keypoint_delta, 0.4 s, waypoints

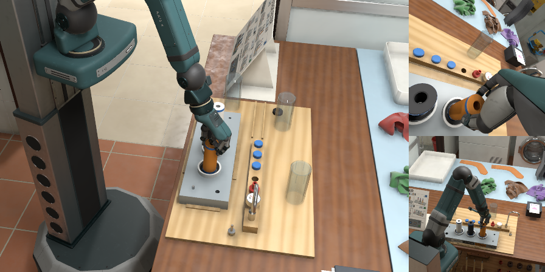R 48 953 1029, -18 97 13, 80 22 -56, 20, tips 17 22 124, 16 69 125, 7 45 63. Base. Camera 1096, 2 66 75, 100 -3 0

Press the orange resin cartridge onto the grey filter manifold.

R499505501510502492489497506t500498500i500501500m500500500 B500500500
